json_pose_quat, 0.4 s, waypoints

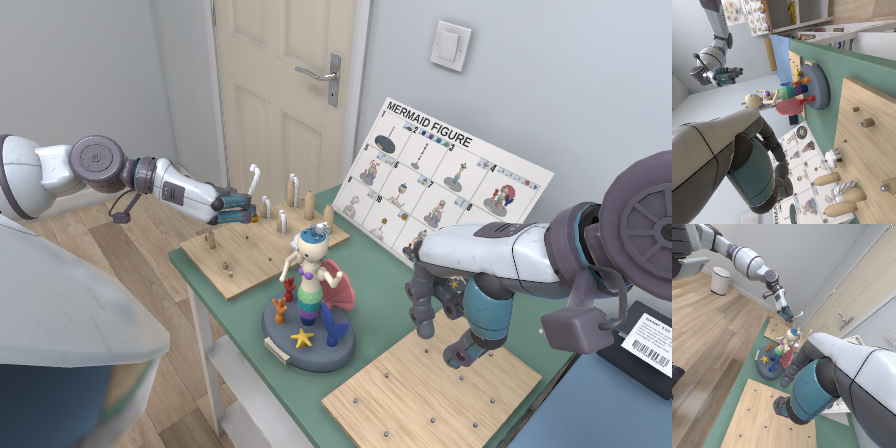R 517 -60 273, 0 0 -100, 18 98 0, 7, tips 21 39 153, 24 78 155, 9 54 93. L 584 407 152, 94 -4 -34, 0 100 -9, 0, tips 24 -46 132, 27 -71 135, 9 -54 81. Camera 239 -167 609, 57 56 -60, 74 -67 8
{"right": {"position": [0.517, -0.060, 0.273], "rotation": [0.001, 0.093, 0.996, -0.001], "gripper": 0.007, "thumb": [0.021, 0.039, 0.153], "index": [0.024, 0.078, 0.155], "middle": [0.009, 0.054, 0.093]}, "left": {"position": [0.584, 0.407, 0.152], "rotation": [0.574, -0.024, 0.818, -0.038], "gripper": 0.000, "thumb": [0.024, -0.046, 0.132], "index": [0.027, -0.071, 0.135], "middle": [0.009, -0.054, 0.081]}}

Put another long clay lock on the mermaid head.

{"right": {"position": [0.517, -0.059, 0.273], "gripper": 0.006, "thumb": [0.022, 0.039, 0.153], "middle": [0.009, 0.054, 0.092]}, "left": {"position": [0.587, 0.407, 0.185], "rotation": [0.676, -0.027, 0.735, -0.032], "thumb": [0.024, -0.047, 0.131], "index": [0.027, -0.068, 0.134]}}
